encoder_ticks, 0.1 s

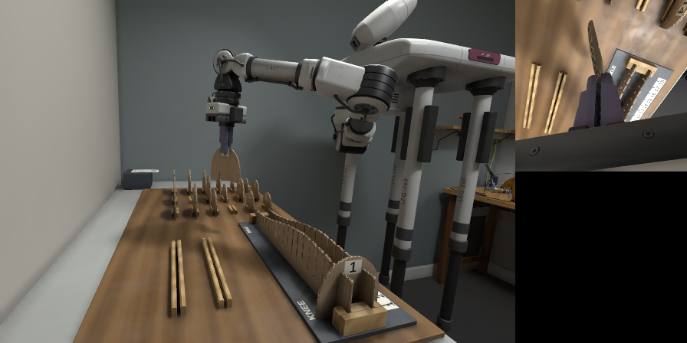R joints -63 107 76 103 70 98 12, 705 70 231, 1 -1 -100, -82 -57 0, 3. Torso joints 615. Base. Camera 842 786 286, -31 -94 -16, -95 30 5
1327,3261,2916,3222,2849,3168,2185,3,615,0,0,2048

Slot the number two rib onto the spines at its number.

1224,3257,2917,3232,2851,3170,2138,0,615,0,0,2048
